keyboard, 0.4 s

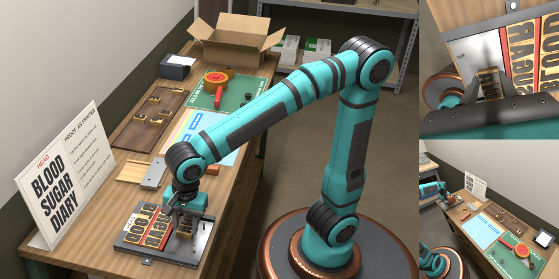R -45 905 884, 0 100 0, -96 0 27, 44. Camera 942, 1 57 82, 100 -2 0

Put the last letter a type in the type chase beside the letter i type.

> z15
